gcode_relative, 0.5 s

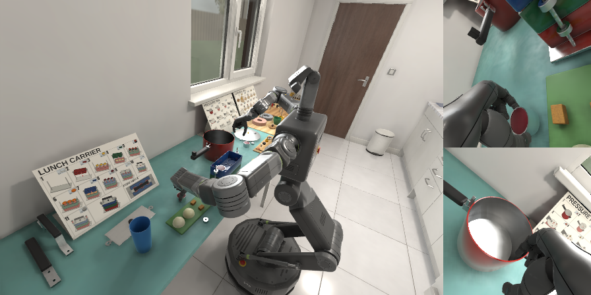R 379 -118 196, 0 0 -100, 100 1 0, 32, tips 15 15 124, 15 79 126, 6 44 74, -10 40 66, -22 40 59. L 400 395 35, 18 11 -98, -50 86 1, 26, tips 15 -18 124, 15 -74 125, 6 -44 72, -10 -40 64, -21 -39 58. Base. Camera -111 937 764, 43 -74 -51, -84 -54 9

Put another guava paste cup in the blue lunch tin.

T1 G91 G1 X0.0 Y0.0 Z0.0 A0.0 B0.0 C0.0 S31.1
T2 G91 G1 X-1.1 Y-10.4 Z33.4 A-0.1 B0.1 C-2.4 S11.0
T2 M100 (thumb) -0.2 -2.5 -0.7
T2 M100 (index) 0.6 2.4 -0.7
T2 M100 (middle) 0.1 -0.1 -4.4
T2 M100 (ring) 0.1 0.0 -4.1
T2 M100 (little) 0.9 -0.5 -3.5
